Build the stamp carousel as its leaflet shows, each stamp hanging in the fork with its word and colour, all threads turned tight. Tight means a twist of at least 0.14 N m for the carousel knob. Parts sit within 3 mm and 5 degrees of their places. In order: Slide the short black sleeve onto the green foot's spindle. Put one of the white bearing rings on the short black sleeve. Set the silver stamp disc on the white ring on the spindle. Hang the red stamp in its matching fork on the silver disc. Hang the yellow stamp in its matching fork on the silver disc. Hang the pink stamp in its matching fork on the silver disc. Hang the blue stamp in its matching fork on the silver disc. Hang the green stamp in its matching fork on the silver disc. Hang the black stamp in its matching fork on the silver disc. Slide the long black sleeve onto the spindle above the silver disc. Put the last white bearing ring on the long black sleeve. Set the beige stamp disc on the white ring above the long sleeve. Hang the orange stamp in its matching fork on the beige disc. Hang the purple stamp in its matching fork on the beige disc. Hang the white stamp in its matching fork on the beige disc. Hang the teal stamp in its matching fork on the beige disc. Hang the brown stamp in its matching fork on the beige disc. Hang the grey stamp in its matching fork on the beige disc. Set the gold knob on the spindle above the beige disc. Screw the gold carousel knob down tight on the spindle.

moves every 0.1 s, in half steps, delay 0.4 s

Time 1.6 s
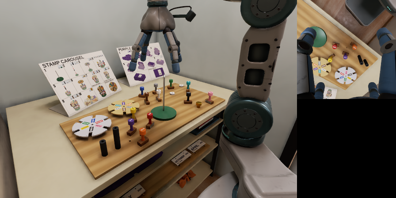C525 R512531389500600500416500446160t500407658i593500658m500593658r407500658e570492355

hold
R500494500
R500480500e500482500
R500464500e500464500
R500452500e498456501
R500452500e498458501
R500454500e498458501
R500460500e500458500
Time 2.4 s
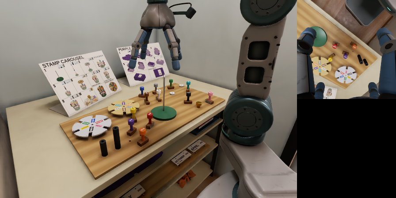C525 R512528389500600500416500446160t500407658i593500658m500593658r407500658e570491355

R500472500e506458498
R500488500
hold
hold
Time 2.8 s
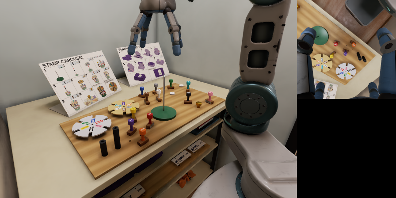C525 R512517389500600500416500446160t500407658i593500658m500593658r407500658e569482355

hold
hold
hold
B500500495
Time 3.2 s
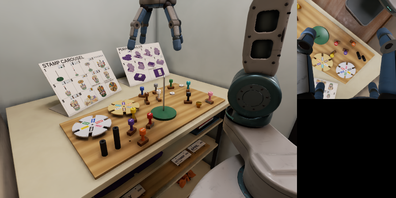C525 R512515389500600500416500446160t500407658i593500658m500593658r407500658e570476355

B500500488
B500500479
R503500501 B500500471
B500500463
B500500456
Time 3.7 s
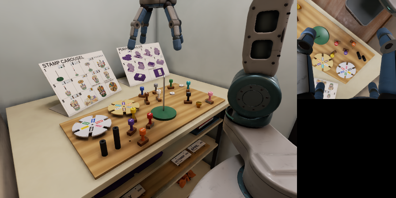C525 R513515389500600500416500447160t500407658i593500658m500593658r407500658e570476355

B500500450
B500500444
B500500439
R503500501 B500500434
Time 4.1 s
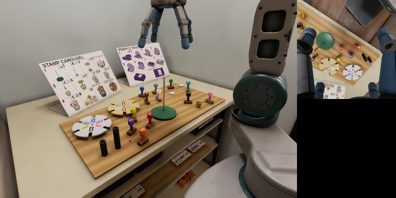C525 R521515395500600500412500453160t500407658i593500658m500593658r407500658e575476355

B500500430
B500500426
B500500423
B500500421
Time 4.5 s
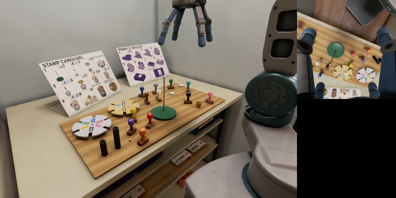C525 R541515405500600500404500472160t500407658i593500658m500593658r407500658e585476356

B500500420
B500500419
B500500419
B500500420
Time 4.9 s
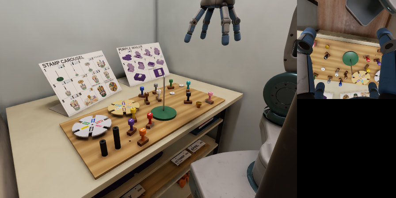C525 R567515412500600500400500495160t500407658i593500658m500593658r407500658e598476354

B500500423
B500500426
B500500429
B500500433
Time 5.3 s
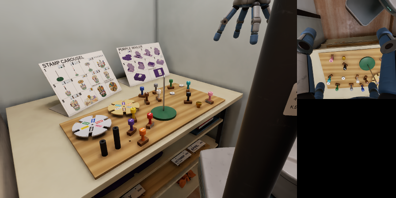C525 R595515412500600500402500520160t500407658i593500658m500593658r407500658e611476348

B500500439
B500500445
B500500451
B500500457
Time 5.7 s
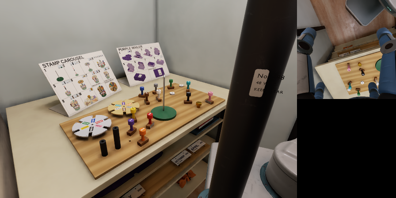C525 R621515406500600500409500541160t500407658i593500658m500593658r407500658e622476340

R498500501 B500500464
B500500472
B500500480
B500500488
